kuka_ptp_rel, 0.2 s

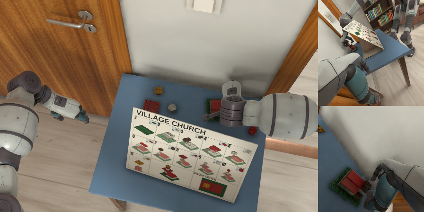R joints 110 54 -90 119 37 -95 77, 708 -269 75, -7 -30 -95, 96 -28 2, 22, tips 25 28 134, 27 85 135, 9 56 79. L joints 124 45 -104 63 134 -84 -103, 810 339 95, 0 0 -100, 40 92 0, 50, tips 21 -10 153, 21 -106 155, 9 -54 93. Torso joints 332. Base. Camera 227 138 1449, 37 -8 -93, -28 -96 -2

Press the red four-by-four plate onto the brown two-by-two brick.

R: PTP_REL {A1 3.50, A2 0.42, A3 1.54, A4 1.37, A5 3.76, A6 -0.33, A7 -2.96}
R: GRIP(34.8)
R: SET_thumb({thumb_x -4.1, thumb_y -5.1, thumb_z 6.9})
R: SET_index({index_x -3.1, index_y 6.5, index_z 5.5})
R: SET_middle({middle_x 0.0, middle_y -1.7, middle_z 6.5})
L: PTP_REL {A1 0.02, A2 -0.04, A3 0.01, A4 -0.08, A5 0.02, A6 -0.05, A7 -0.02}
L: GRIP(49.9)
